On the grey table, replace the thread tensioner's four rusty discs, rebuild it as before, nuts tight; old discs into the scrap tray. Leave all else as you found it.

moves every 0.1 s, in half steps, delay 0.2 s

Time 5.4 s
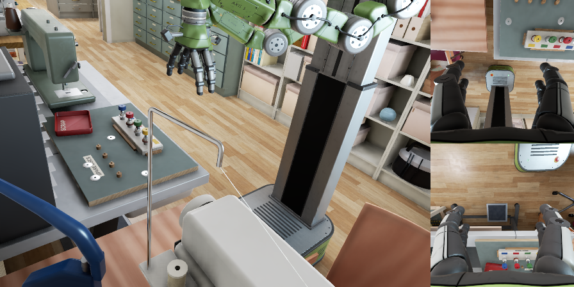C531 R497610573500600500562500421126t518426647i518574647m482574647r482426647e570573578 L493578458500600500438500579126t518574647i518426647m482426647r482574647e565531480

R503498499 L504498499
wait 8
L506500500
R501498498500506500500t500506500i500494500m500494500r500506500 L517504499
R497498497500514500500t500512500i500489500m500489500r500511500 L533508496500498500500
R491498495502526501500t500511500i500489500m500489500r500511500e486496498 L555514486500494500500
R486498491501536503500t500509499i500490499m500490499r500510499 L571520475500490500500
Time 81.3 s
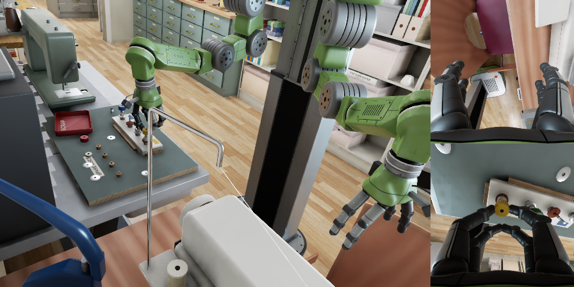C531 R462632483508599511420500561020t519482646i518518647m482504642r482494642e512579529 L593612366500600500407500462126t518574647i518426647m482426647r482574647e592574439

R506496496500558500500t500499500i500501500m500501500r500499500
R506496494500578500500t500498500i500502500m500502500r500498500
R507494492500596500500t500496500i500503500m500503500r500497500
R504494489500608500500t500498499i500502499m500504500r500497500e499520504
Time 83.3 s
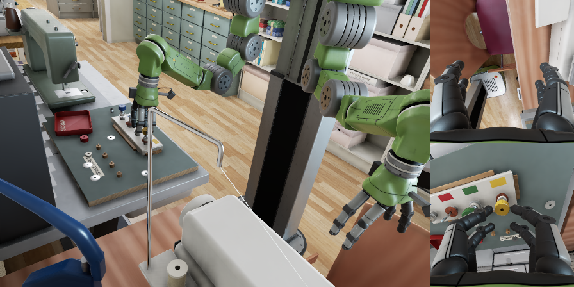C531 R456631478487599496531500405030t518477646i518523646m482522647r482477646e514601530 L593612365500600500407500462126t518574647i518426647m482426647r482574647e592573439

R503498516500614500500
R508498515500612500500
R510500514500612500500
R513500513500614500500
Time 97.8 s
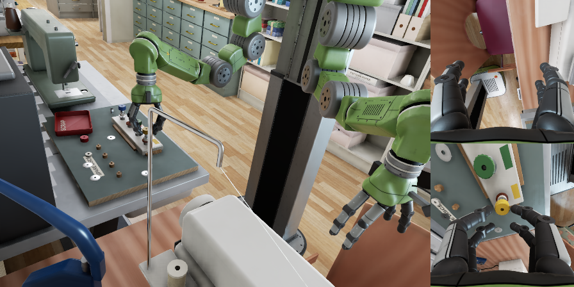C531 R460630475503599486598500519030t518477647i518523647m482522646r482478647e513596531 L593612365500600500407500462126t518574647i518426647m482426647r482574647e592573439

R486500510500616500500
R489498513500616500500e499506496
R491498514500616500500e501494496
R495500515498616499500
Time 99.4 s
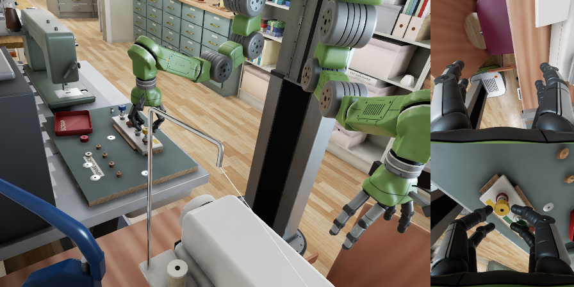C531 R460631484502599514401500511030t518477647i518523647m482522646r482478647e512589528 L593612366500600500407500462126t518574647i518426647m482426647r482574647e592573439

hold
hold
R501500503500496500500t500503500i500497500m500498500r500503500
R499500502500492500500t500506500i500494500m500495500r500505500
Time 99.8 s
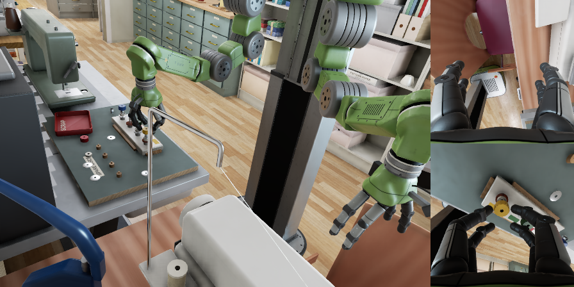C531 R461631484504599513404500528030t518477647i518523647m482522646r482478647e511588528 L593612366500600500407500462126t518574647i518426647m482426647r482574647e592573439

R497500501500480500500r500505500
R497498503500464500500t500501500i500498500m500499500r500501500
R492498504500442500500t500514494i500480491m500482492r500518492
R489500501500422500500t500525487i500464480m500467482r500533481
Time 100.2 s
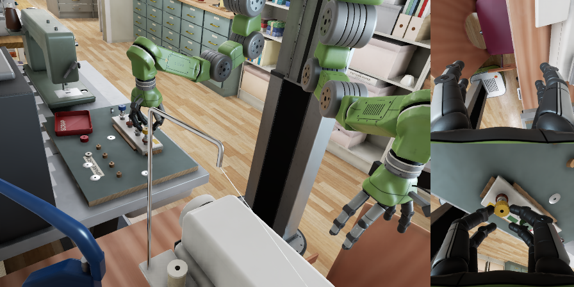C531 R461631483503599514402500521023t518480647i518520647m482519646r482482647e511589528 L593612366500600500407500462126t518574647i518426647m482426647r482574647e592573439

R488498498500404500500t500527486i500462478m500467481r500533480
R489498496498392499500t500526487i500464480m500479488r500521488
R488498492498386499500t500524489i500466483m500482491r500519491
R490496491500384500500t500522490i500468484m500484492r500517492
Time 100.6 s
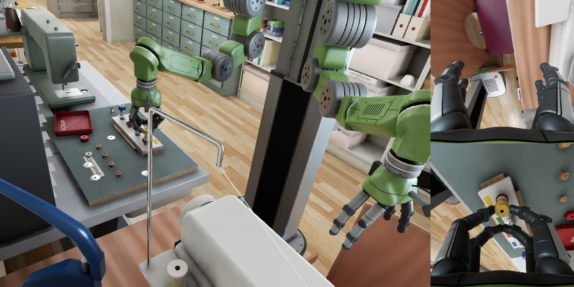C531 R458632483495599514406500465019t518483646i518518646m482505641r482495640e513589529 L593612366500600500407500462126t518574647i518426647m482426647r482574647e592573439

R494496487499384502500t500521491i500470486m500485493r500515493
R496498486497386501500t500519492i500472487m500487494r500513493
R500498487498386499500t500517493i500475489m500489495r500510495
R504498487500384500500t500516494i500478491m500492496r500508496
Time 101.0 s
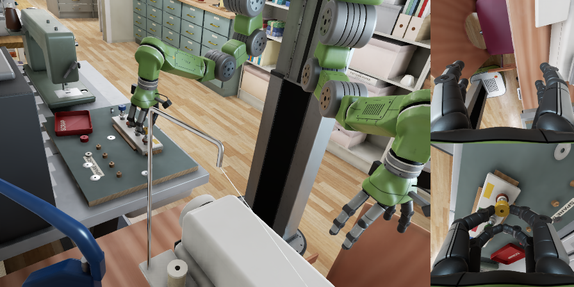C531 R455632480486599503478500403019t518482646i518517646m482506642r482495642e516589532 L593612366500600500407500462126t518574647i518426647m482426647r482574647e592573439

R506498487500384500500t500514495i500481493m500494498r500506498
R509498490500386500500t500513495i500482493m500496498r500504498
R513498492500386500500t500512496i500484494m500497499r500503499
R514498494500384500500t500510497i500486495m500499500r500501500e494496500
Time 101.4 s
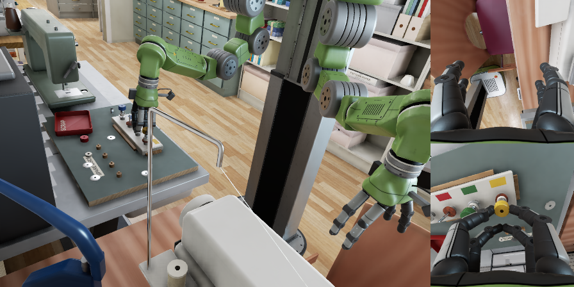C531 R456631477488599493551500414020t518482647i518518646m482506642r482495642e517588534 L593612366500600500407500462126t518574647i518426647m482426647r482574647e592573439

R515498499500384500500t500509497i500488496m500501500r500499500e490500497
R515498500500384500500t500508498i500490497m500502501r500498501e489498494
R516500503500384500500t500507498i500492497m500504501r500497501e488496492
R515500507500384500500t500506498i500492497r500496501e488494492
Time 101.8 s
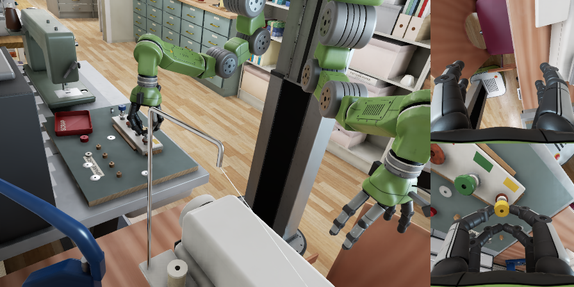C531 R460631475499599486600500495021t518482647i518518647m482508643r482493643e516587534 L593612365500600500407500462126t518574647i518426647m482426647r482574647e592573439

R513498511500384500500t500505498i500494498m500505501r500495501
R513500513500384500500t500504498i500494498m500504501r500496501e489484490
R510500516500384500500t500507498i500490497m500499500r500501500e489490490
R505498516500384500500t500511496i500485494m500492497r500508497e489488488 Le500502500
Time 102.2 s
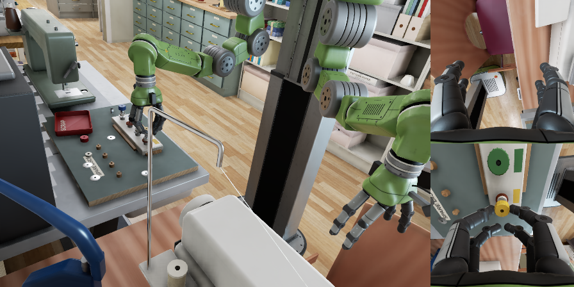C531 R463631476509599490575500566021t518482647i518519647m482511644r482489644e514584532 L593612366500600500407500462126t518574647i518426647m482426647r482574647e592573439

R503498518500382500500t500517493i500477490m500484493r500515493
R498496518500382500500t500517493i500475489m500485493r500515493e495488490
R496494518500384500500t500514494i500479491m500493497r500507497e497498491
R493494515500388500500t500512495i500482493m500496498r500504498e500492494 Le500502500
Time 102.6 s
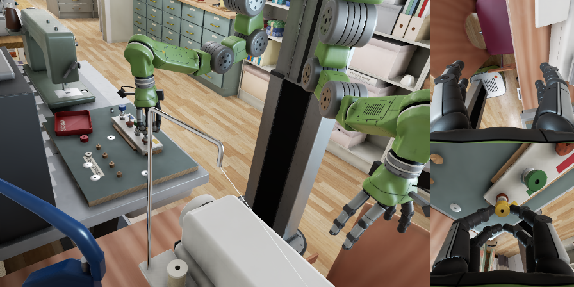C531 R464631479514599501497500600020t518482647i518518647m482507642r482494642e512581530 L593612365500600500407500462126t518574647i518426647m482426647r482574647e592573439

R492494512500406500500t500511496i500485495m500498500r500502500e501488496 Le500502500
R493496508500428500500t500510497i500486495m500500501r500501500
R496498505500460500500t500509497i500487495r500501500
Rt500508497i500488496m500501500r500499500
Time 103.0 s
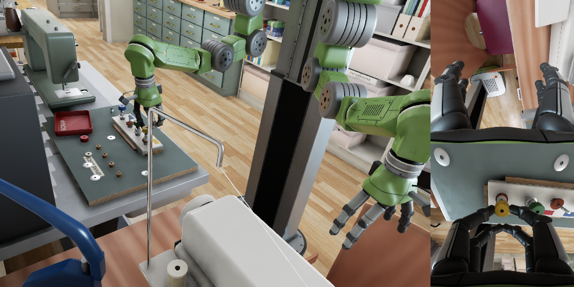C531 R462630483509599510426500567020t518482646i518518646m482507642r482494642e512579529 L593612366500600500407500462126t518574647i518426647m482426647r482574647e592574439

R501498503t500507498i500491497m500503501r500497501
Rt500505498i500493498m500505501r500495502
Rm500505502r500495502
R501496503m500503501r500497501
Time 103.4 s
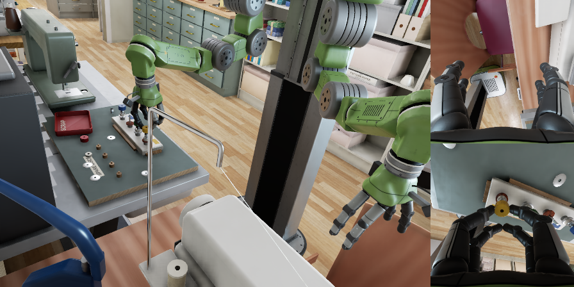C531 R462630483507599512415500553021t518482647i518518647m482509643r482493643e512578529 L593612366500600500407500462126t518574647i518426647m482426647r482574647e592574439

R501492503t500508497i500489496m500497499r500503499
R501484503t500512496i500484494m500491496r500509496
R502478501500502500500t500513495i500481492m500489495r500511495
R509480492500516500500i500482493m500493497r500507497
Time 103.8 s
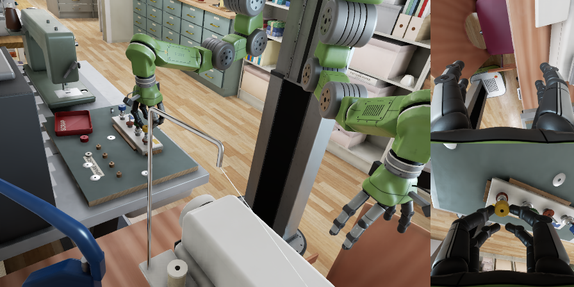C531 R462629483507599512415500553021t518482647i518518647m482511644r482490644e512577529 L593612366500600500407500462126t518574647i518426647m482426647r482574647e592574439

R519486481500536500500t500511496i500484494m500497499r500503499
R528496467498568499500t500510497i500486495m500499500r500501500
R536506455498594499500t500509497i501487496m500500501r500499500
R537520451500606500500t500508497i501488496m500501500r500499500
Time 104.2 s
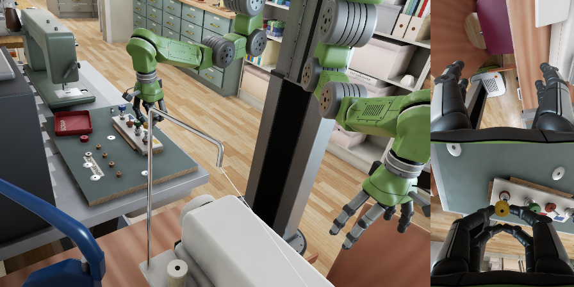C531 R464625481508599511423499564020t518482647i518518646m482507642r482494642e512576528 L593612366500600500407500462126t518574647i518426647m482426647r482574647e592574439

R535532450500608500500t500507498i501491497m500503501r500497501e505546491
R526540458498608499500t500506498i501492498m500504501r500496502e509538499 Le501500498
R517546466498608499500
R509546473498610499500m500501501r500499501
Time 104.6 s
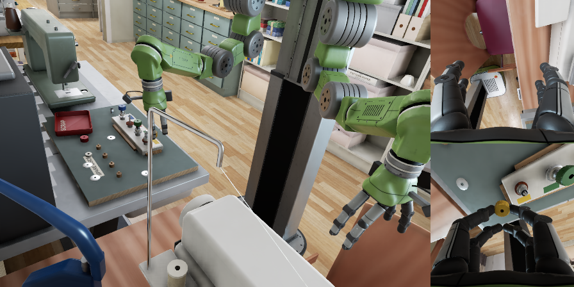C531 R472630470513599502488499599021t518482647i518518647m482508643r482492643e512585525 L593612365500600500407500462126t518574647i518426647m482426647r482574647e592574439

R500542481498606499500i501491497
R497536491500578500500i501490497e508532509
R497530497500548500500i501491497
R500528500500524500500t500505498i501492497m500501500r500499500
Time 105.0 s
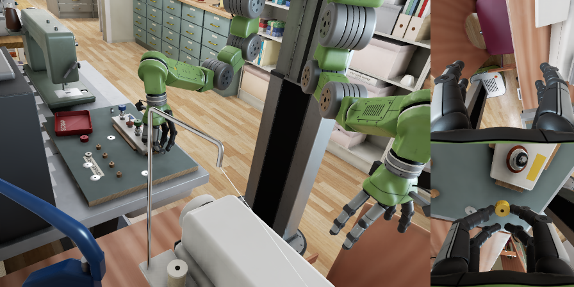C531 R474640462511599491564500577021t518482647i518519647m482511645r482490645e514597526 L593612366500600500407500462126t518574647i518426647m482426647r482574647e592574439

R499522502i501493498m500502500r500498500
R499514502t500504498i501494498m500503500r500497500
R501510503t500506498i501491497m500500499r500501499
Rt500510497i501486495m500494498r500507498
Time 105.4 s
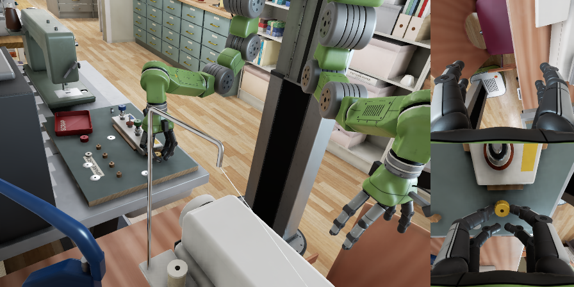C531 R474646462509599489580499561021t518482647i518519647m482512645r482489645e515600527 L593612366500600500407500462126t518574647i518426647m482426647r482574647e592574439

Rt500515494i501479491m500486494r500514494
Rt500519492i501473488m500482492r500517492
Rt500516493i501477490m500490495r500510495
Rt500511496i501484494m500495498r500505498
